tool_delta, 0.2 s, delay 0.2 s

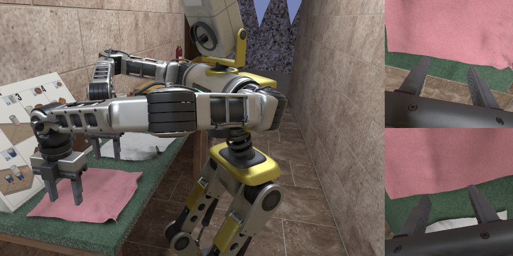R -266 417 766, 0 100 0, -99 0 17, 56. L -305 416 549, -1 100 0, 98 1 -18, 56. Base. Camera 480, 1 38 92, 100 -1 0

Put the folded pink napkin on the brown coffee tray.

R498494544499500498500 L504509545500499498500 B500500500
